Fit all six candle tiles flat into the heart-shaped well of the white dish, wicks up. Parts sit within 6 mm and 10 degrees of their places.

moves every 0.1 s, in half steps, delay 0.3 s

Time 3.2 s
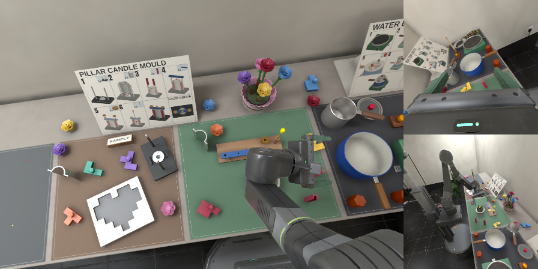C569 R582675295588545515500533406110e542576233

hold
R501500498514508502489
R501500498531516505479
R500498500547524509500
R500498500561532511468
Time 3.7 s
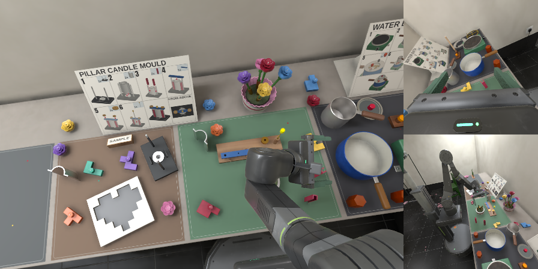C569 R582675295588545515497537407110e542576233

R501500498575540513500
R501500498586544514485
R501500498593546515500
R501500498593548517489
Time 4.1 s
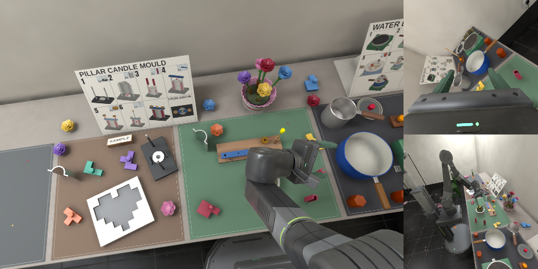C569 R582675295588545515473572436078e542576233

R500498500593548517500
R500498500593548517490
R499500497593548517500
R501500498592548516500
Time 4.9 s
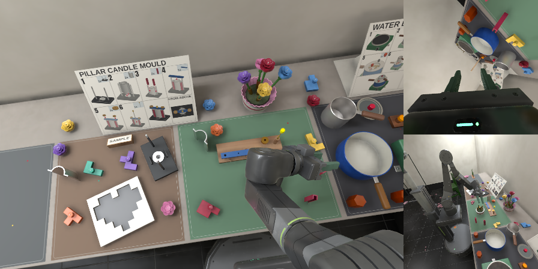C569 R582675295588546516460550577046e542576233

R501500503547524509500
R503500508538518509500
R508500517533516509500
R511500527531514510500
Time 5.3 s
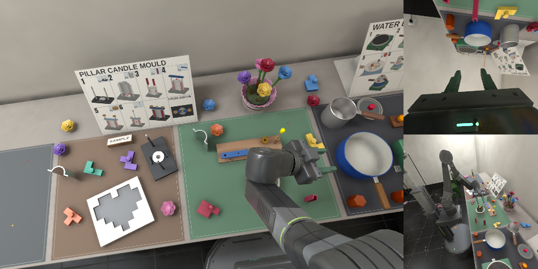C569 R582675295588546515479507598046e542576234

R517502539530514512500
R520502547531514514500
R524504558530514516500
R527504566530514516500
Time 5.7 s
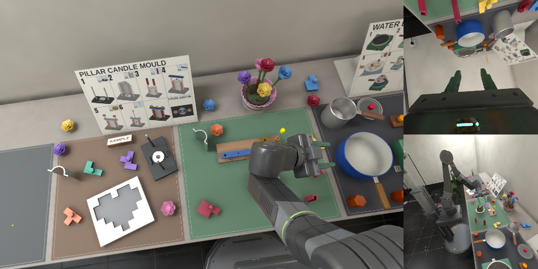C569 R584676302586549517491482598046e543577236

R528504568529514518500
R528506568528512520500
R528508568527512522500
R528508568527512522500
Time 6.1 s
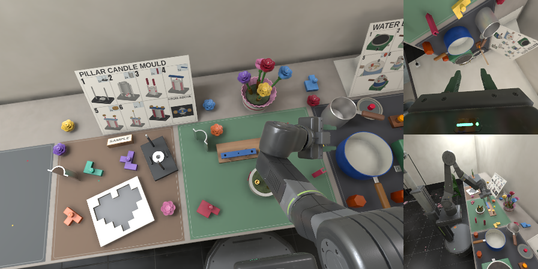C569 R590677316581556519506460591046e546579242

R528508568525512523500
R527510566523512526500
R527512566523512526500
R527514566522512528500
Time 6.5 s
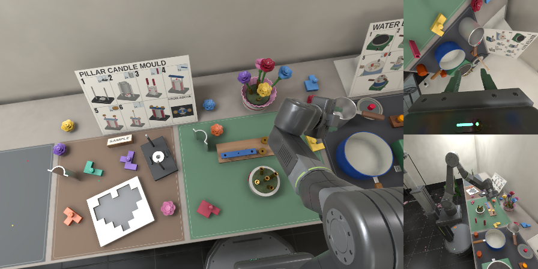C569 R596679332573565523523445580046e550582249

R526516567520512529500
R526516567517512530500
R524520566517510530500
R523522564516510532500
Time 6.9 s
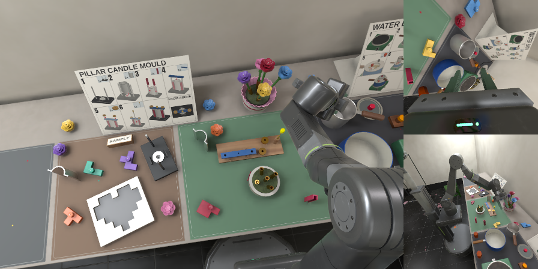C569 R603682347560575528543440567046e555586257

R522524561513510533500
R519526562511508534500
R519530564511508534500
R518534561510508536500
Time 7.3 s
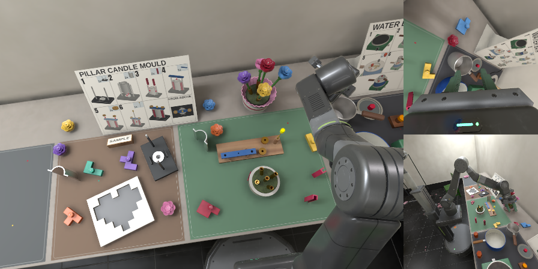C569 R608688362543584532563446556046e560593267

R515538558507508536500
R513540557505506536500
R510544553505504536500
R508548550503504537500
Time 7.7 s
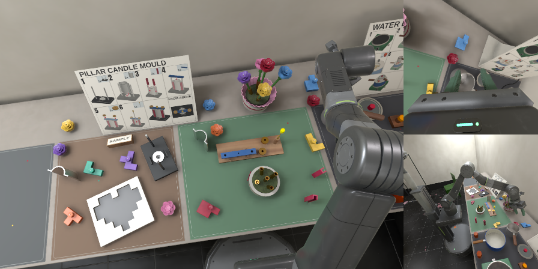C569 R612696376521591536579463549046e568604277

R505550546502502534500
R501552540501500531500
R498550532501500527500
R496548527501500521500
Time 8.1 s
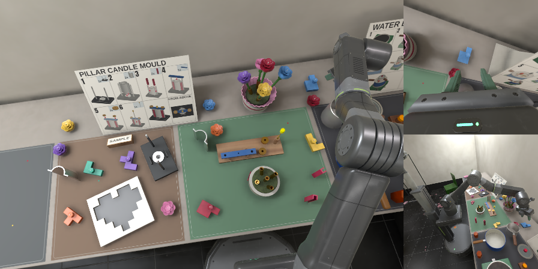C569 R614707388497593537588484546046e577620288

R495544520500500513500
R495540515501500507500
R497534512
R497528507
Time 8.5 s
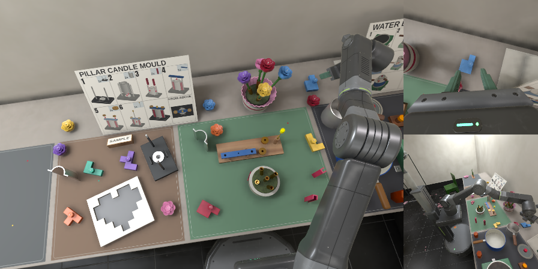C569 R614718395482591537589499546046e583635295

R496522505
R496514503
R497506501
hold
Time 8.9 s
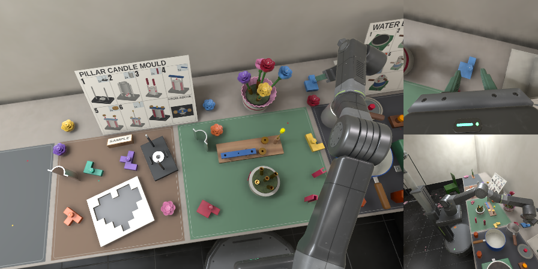C569 R613725397481591538589500546046e584641297

hold
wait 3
R496496494
R496494494
hold
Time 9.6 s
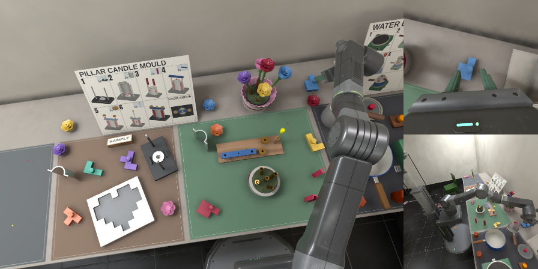C569 R613726398481591538589500546046e584642297

hold
hold
R496506503500498500500
R492514507
R488528512500496500500
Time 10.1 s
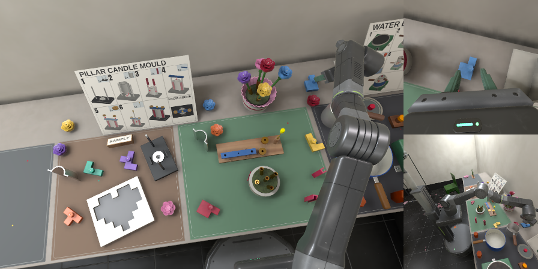C569 R613726397481591538589500546046e584641297

R487536514500496500488
R489536508
R495528502502498501500
R498518499
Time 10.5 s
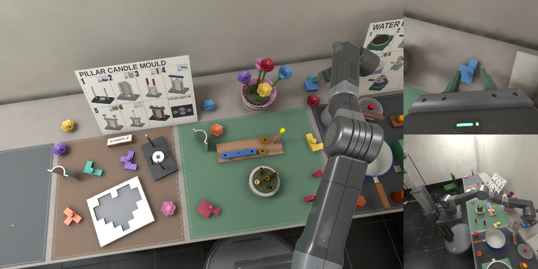C569 R611732400480591537588500548046e583648300

R499512497
hold
R499500497
hold
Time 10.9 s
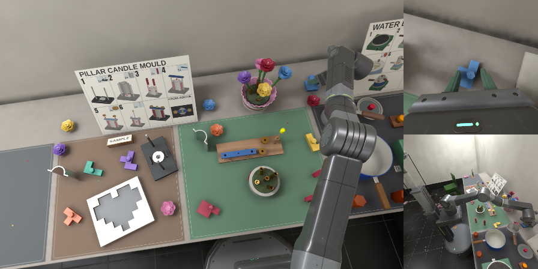C569 R611737401479590537587500549046e583651301

R499498497500500500466
hold
hold
hold
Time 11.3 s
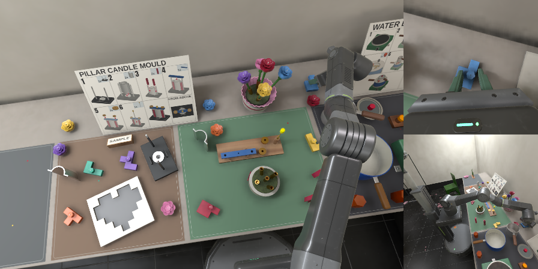C569 R611738401479590537587500549018e583651301

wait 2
R498484499
R496466498
R496438494502502501500
R493416488504504502500
R481404475505506504500
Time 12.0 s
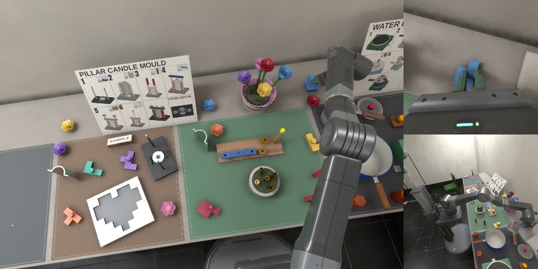C569 R611736401479590537587500549017e583649300

R469404463506506505500
R458412449508506506500
R447424438509506509500
R442440431510506511500
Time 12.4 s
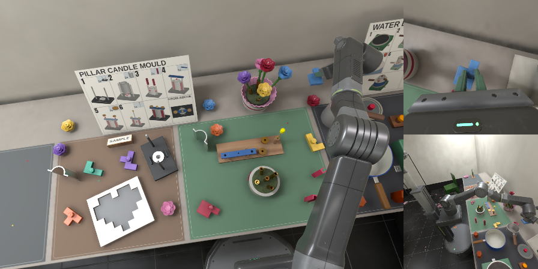C569 R608718397478589541589501546017e580630293

R438450425512506512500
R435460421513508510500
R433468418514510509500
R431476417513512510500
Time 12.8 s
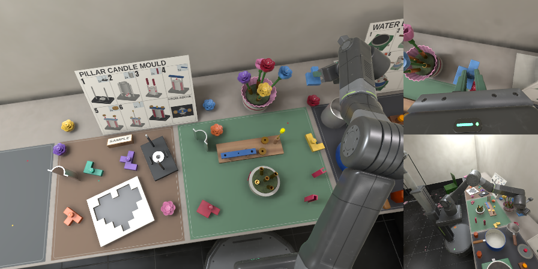C569 R596703384474583549591504541017e575606278

R433482416511514510500
R433488416511514510500
R433490418509514509500
R433494416507516508500
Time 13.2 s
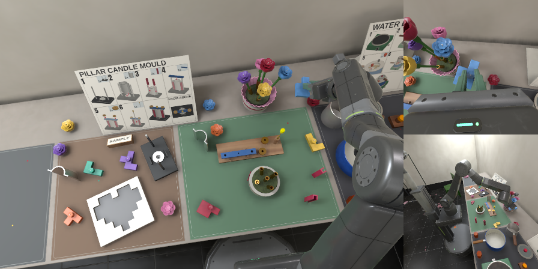C569 R582696366473576560594507534017e567591262

R432496415505516509500
R431496417503516508500
R430498419502518505500
R429498420503520504500
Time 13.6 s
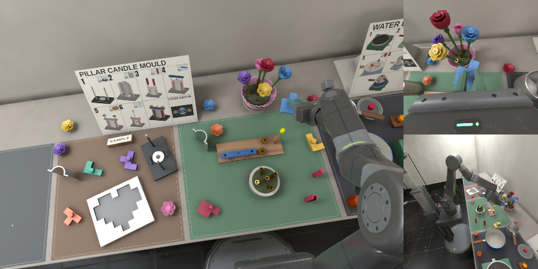C569 R567695347477570568597510522017e560581247

R433498427502520501500
R451500448500514500500
R472500471500508500500
R480502482500506500500
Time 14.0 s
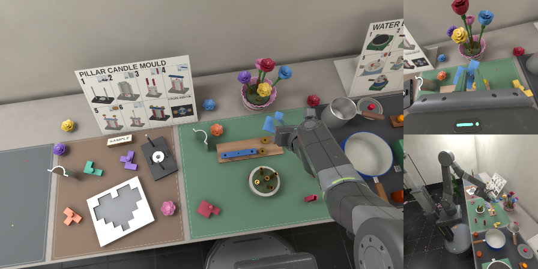C569 R552694330485567572599514508017e553576234

R482500483501506498500
R483502481501504498500
R480500482500504500500e503496488
R479496484500506500500e507498486
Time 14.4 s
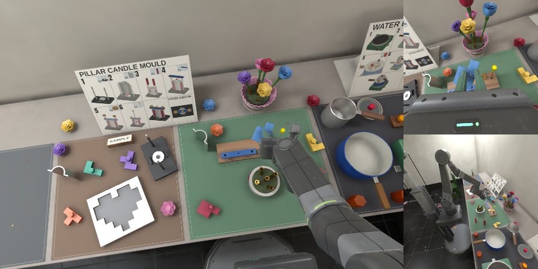C569 R545695323490567574599513501017e549575230

R477494483500506500500e499496484
R457498464501508498500e480496477
R431498445504514497500
R413498440503518499500
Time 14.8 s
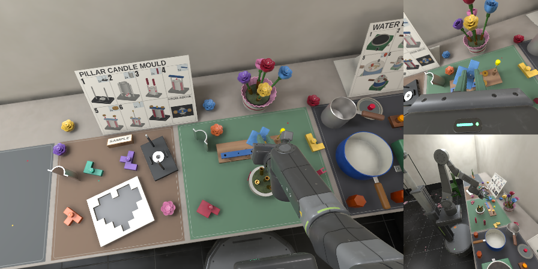C569 R540694319494567574599512497017e549574227

R411498441500516500500
R409502444495514502500
R406502447493514506500
R402502454490512507500
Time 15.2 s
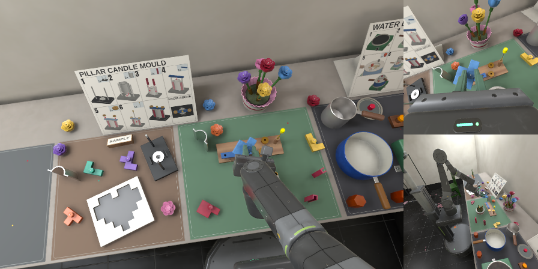C569 R525694308504566575598511486017e542573222

R400502460489512506500
R400504464487516505500
R398504468485516504500
R396502473483516503500
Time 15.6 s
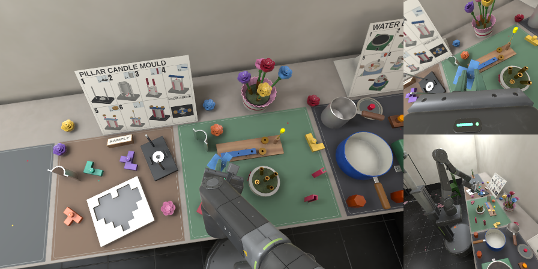C569 R504694296510570571596513475017e534574221

R395502479483516503500
R393504483483516503500
R394506486485518504500
R394508486485516504500
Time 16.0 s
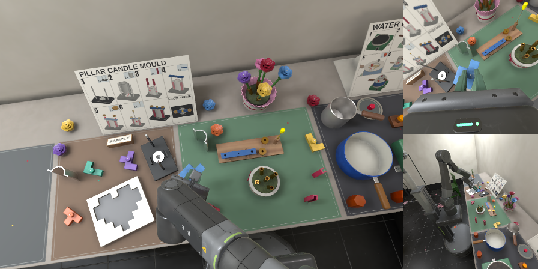C569 R481695289517577561592511461017e522578225

R397512485485514504500
R399520486488514503500
R399528484488512503500
R403538485489510504500
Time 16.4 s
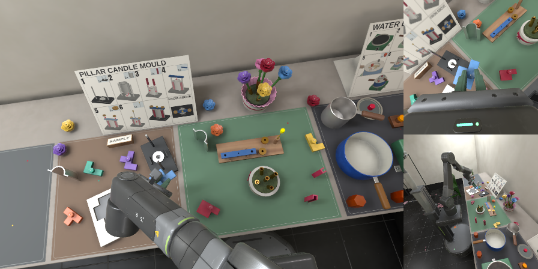C569 R457697286523584548586507449017e506586231

R409548486492510503500
R425564487493510501500
R441576490493510501500
R465574495495508502500
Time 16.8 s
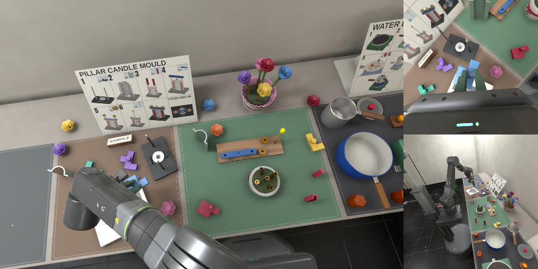C569 R434704282525589538580503440017e489599236

R484564497497506501500
R495544497
R499526497
R503510499
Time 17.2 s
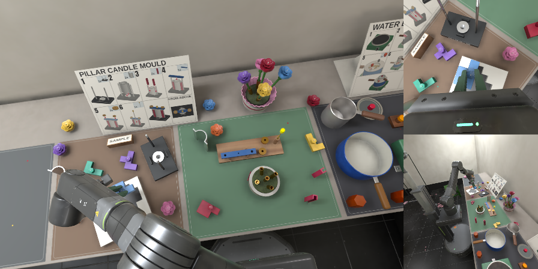C569 R423720280528590532576500435017e478612241

hold
R503498499
hold
hold
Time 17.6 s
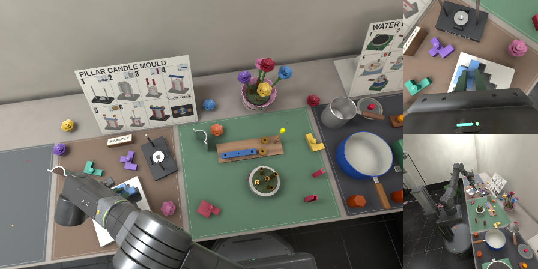C569 R422726280528590532575500434017e476614241

hold
R504498500
hold
R504498500
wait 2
R501510498
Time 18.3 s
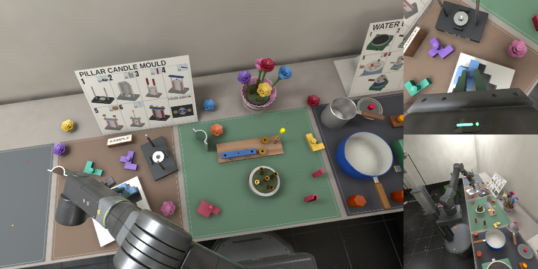C569 R423726281528590532575500434017e476614241

R502522501501500503500
R502526501
R503522499
R501518498
R501516498
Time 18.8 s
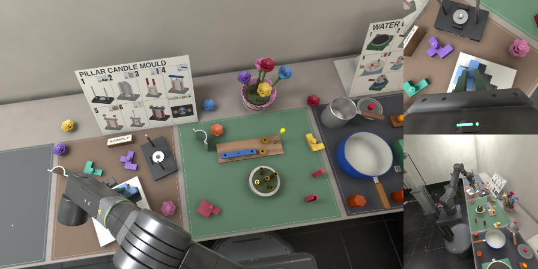C569 R423729281527591532575501434017e475616242

R503514499
R503512499
R503506499
hold
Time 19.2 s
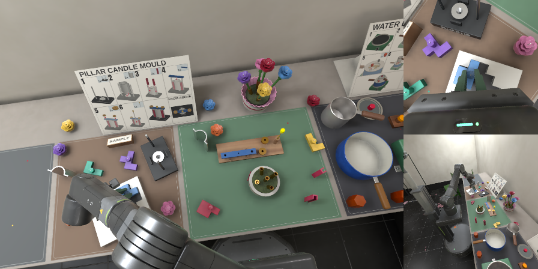C569 R422734281527591532575501434017e474618243

hold
R501498498500500500510
hold
hold
hold
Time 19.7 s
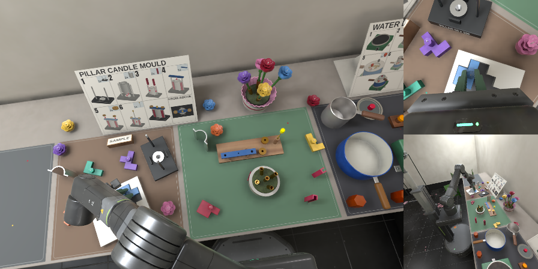C569 R423735281527591532575501434017e473619243

hold
hold
hold
hold
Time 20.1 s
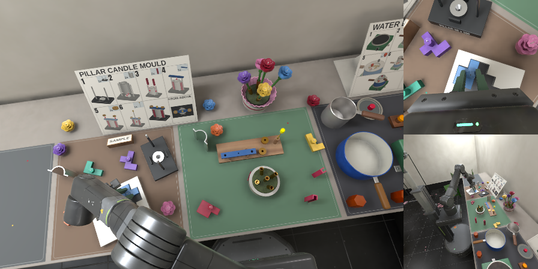C569 R422735281527591532575501434027e473619243

R503490499
R502478501
R502462505503496499500
R500452513506492496510
R497460525511484492500
R496474536515478487519
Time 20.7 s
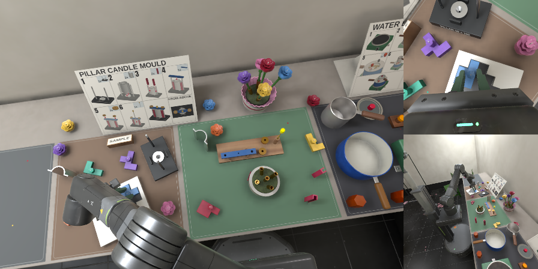C569 R422732281527591533576501435027e475616242

R496484538519476487500
R496488538521474488500
R496490538520474490500
R496494538520474490500
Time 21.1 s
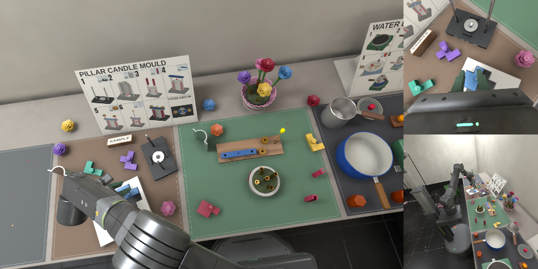C569 R422725288529585544584500445045e475616241

R494494537522474490500
R492494536523474493500
R493496534520474494500
R495498535520476496500
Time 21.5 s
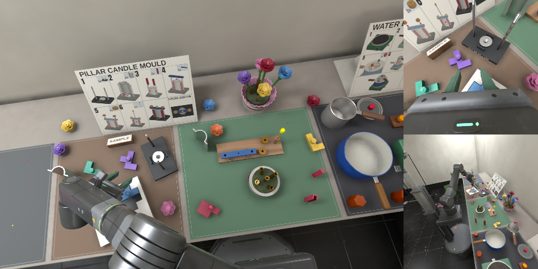C569 R420724296524574562593500463046e473617240

R494500537517482497500
R496502536512488497500
R499506526507492499500
R500508513
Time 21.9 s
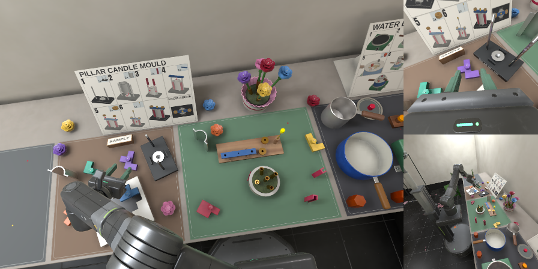C569 R418723305514563576598500481046e472618240

R502506505
hold
hold
hold
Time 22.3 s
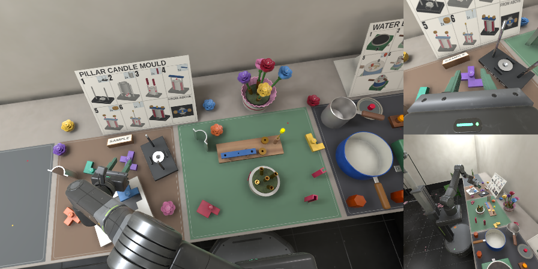C569 R417725310511559580599500486046e471620241

R504504506
R504512515
R504524524502502501500
R504532529503502499488
R506534520
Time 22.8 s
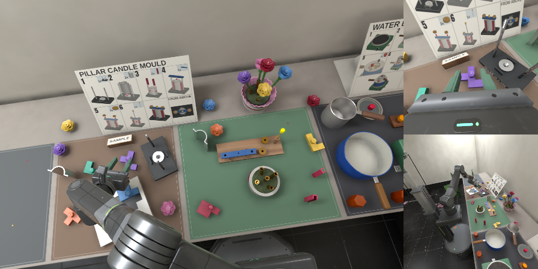C569 R418726311511559580599500486046e471622243

R503528508
R502520501
R501512498
R503506499
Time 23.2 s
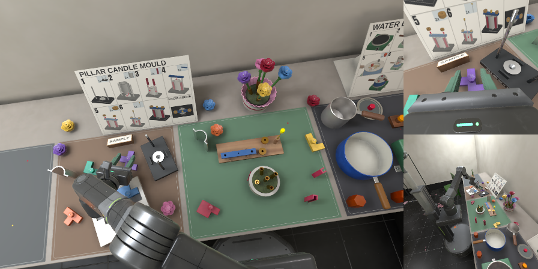C569 R418733316512559580599500485046e469628246

hold
hold
R501498498499500502466
hold
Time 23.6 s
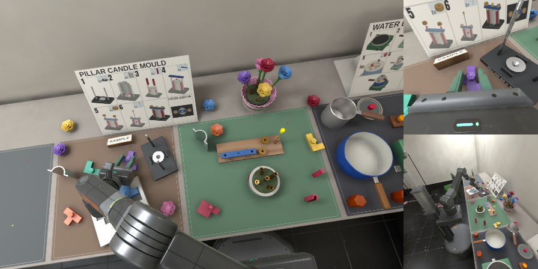C569 R418736316512558580599500485034e468630246

hold
hold
hold
hold
